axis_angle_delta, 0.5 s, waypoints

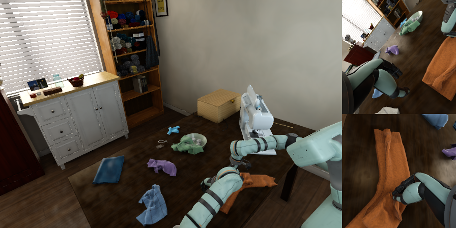R 544 -39 29, -28 -41 -87, 49 71 -50, 0, tips 11 36 104, 18 41 105, 3 44 106. L 509 190 118, 0 1 -100, -100 -9 0, 35, tips 13 -16 104, 18 -63 106, 3 -63 105. Base. Camera 84 600 845, 77 -44 -47, -54 -84 -8

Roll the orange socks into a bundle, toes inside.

right position: 0.0 0.0 0.0; gripper: 2.6; thumb: 0.2 -1.6 0.0; index: 0.0 1.7 0.1; middle: 0.1 1.6 0.0
left position: 0.0 0.0 0.0; thumb: 0.0 0.0 0.0; index: 0.0 -0.1 -0.1; middle: 0.0 -0.1 0.0
base: 0.0 0.0 0.0
